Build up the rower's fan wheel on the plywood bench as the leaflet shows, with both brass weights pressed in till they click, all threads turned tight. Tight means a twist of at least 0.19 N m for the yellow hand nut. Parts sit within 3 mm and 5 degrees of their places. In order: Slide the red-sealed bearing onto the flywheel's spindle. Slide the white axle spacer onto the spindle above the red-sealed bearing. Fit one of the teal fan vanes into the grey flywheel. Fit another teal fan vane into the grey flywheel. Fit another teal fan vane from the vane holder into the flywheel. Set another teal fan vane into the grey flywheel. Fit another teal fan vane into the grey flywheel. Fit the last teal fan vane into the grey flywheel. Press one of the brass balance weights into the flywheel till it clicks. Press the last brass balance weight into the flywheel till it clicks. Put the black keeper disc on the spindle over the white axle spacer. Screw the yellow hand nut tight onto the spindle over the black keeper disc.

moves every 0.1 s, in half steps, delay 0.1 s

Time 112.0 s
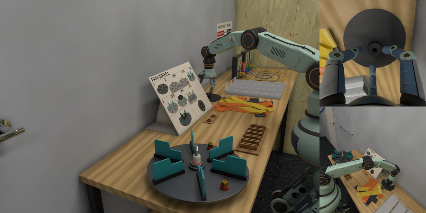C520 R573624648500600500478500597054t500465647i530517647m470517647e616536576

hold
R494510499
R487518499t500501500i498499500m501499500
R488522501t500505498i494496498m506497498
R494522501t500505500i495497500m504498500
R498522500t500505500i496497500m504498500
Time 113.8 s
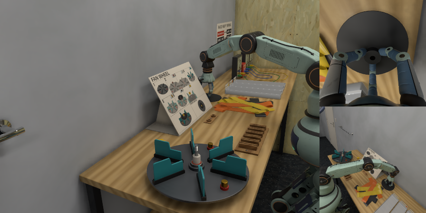C520 R571630648500600500478500597035t500475646i521512646m477513646e614541576

R500464500t500519491
R500452500t500520491i474486485m525485486
R500442500t500522489i471484482m528484483
R500434500t500524488i469483480m530483481
R502428500
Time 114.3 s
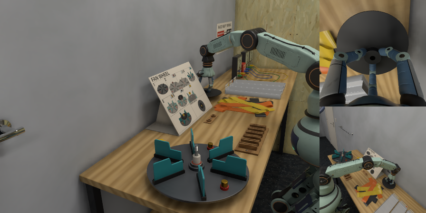C520 R571620648500600500478500597035t500475646i521512646m477513646e615536575

R500422500
R500418498
R500416498
R501418496
R502418489
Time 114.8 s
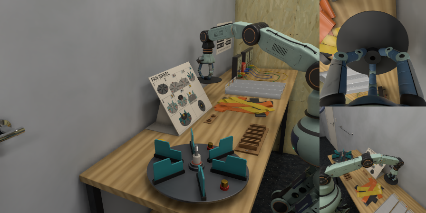C520 R571598648500600500478500597034t500475646i521512646m477513646e617530573

R506422470
R507426445
R511430416
R512438393
R512446383
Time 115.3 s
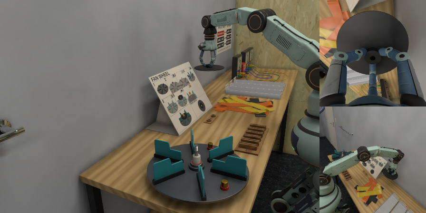C520 R572577636500600500478500597034t500476646i521512646m477513646e620512563

R509458379
R507468380
R505476378
R501484377
R498490376
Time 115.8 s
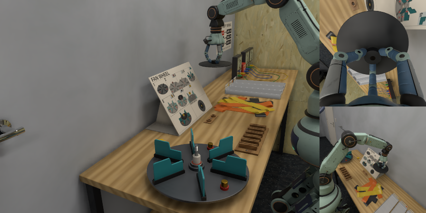C520 R574566600500600501478499597034t500476646i521512646m477513646e631485532

R495494378
R493500379
R489506380
R487510380
R483514381
